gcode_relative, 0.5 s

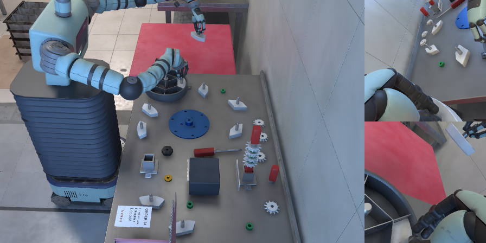R 554 52 77, -1 6 -100, 51 86 5, 10, tips 13 25 104, 18 46 106, 4 49 105. L 629 268 197, 1 0 -100, -62 78 0, 5, tips 13 -28 104, 18 -43 105, 4 -48 105. Base. Camera 626 -1315 1089, -4 72 -69, 100 5 0

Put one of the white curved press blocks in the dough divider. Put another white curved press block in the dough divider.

T1 G91 G1 X-0.2 Y-0.2 Z41.6 A0.0 B0.0 C0.0 S36.7
T1 M100 (thumb) -0.1 -9.1 0.1
T1 M100 (index) -0.1 15.7 -0.1
T1 M100 (middle) 0.0 12.8 0.0
T2 G91 G1 X0.0 Y0.0 Z0.0 A0.0 B0.0 C0.0 S0.0
